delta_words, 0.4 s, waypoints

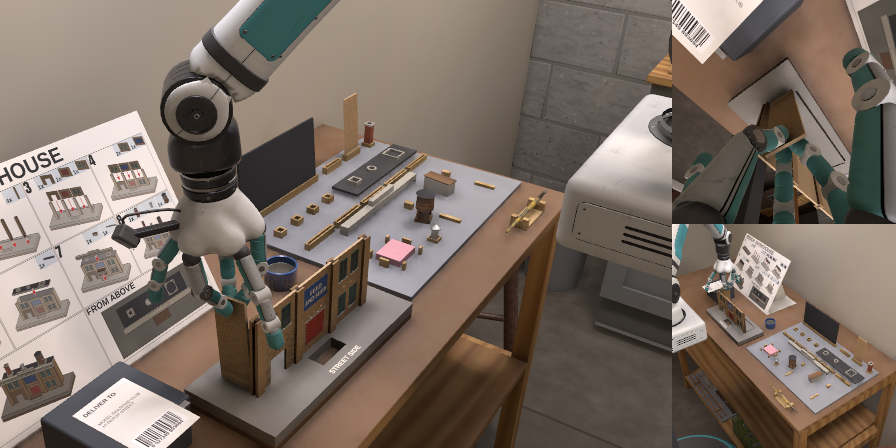R -104 545 765, 10 99 2, 53 -7 84, 2, tips 0 -6 147, 89 -29 145, 6 9 147, -6 8 147, -89 -29 145. Base. Camera 690, 2 49 87, 100 -4 0

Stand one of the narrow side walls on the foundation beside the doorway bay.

R right 8 down 4 near 6 tipaway 2 tipleft 3 open 2t500519487i500500500m490486489r510483488l500500500 B500500500
